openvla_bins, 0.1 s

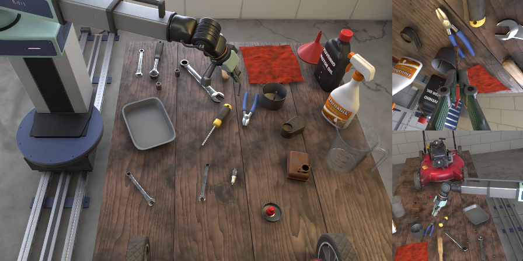R 139 -174 1118, 48 40 78, -69 -37 62, 4. Base. Camera 1666, 2 -59 -80

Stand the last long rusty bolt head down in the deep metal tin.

141 124 129 139 136 133 0 128 128 128
